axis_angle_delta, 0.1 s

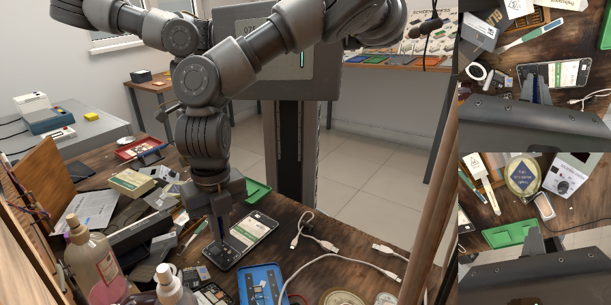R 367 -140 92, 0 0 -100, -42 -91 0, 0. L 570 -5 43, 0 0 -100, -73 69 0, 8. Base. Camera 915 199 425, -80 -38 -47, -37 92 -11

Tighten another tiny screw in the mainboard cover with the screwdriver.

right position: 0.0 0.0 0.0
left position: 0.0 0.0 -0.2; rotation: 0.05 0.53 -0.85 0.4; gripper: 0.0
base: 0.0 0.0 0.0
